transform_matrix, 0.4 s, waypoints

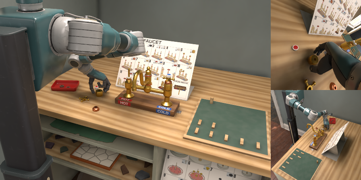R 512 -12 891, -1 0 -100, 60 -80 0, 48, tips 15 15 124, 24 78 126, 6 79 125, -10 40 66, -21 39 60. Base. Camera -636 -498 1512, 87 22 -45, 25 -97 2
matrix: 0.802 0.597 -0.009 0.512 0.597 -0.802 -0.002 -0.012 -0.008 -0.004 -1.000 0.891; gripper: 0.048; thumb: 0.015 0.015 0.124; index: 0.024 0.078 0.126; middle: 0.006 0.079 0.125; ring: -0.010 0.040 0.066; little: -0.021 0.039 0.060
base: 0.000 0.000 0.000

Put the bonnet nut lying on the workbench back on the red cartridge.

matrix: 0.802 0.597 -0.008 0.511 0.597 -0.802 -0.001 -0.012 -0.007 -0.004 -1.000 0.885; gripper: 0.049; index: 0.024 0.079 0.126; ring: -0.011 0.040 0.066
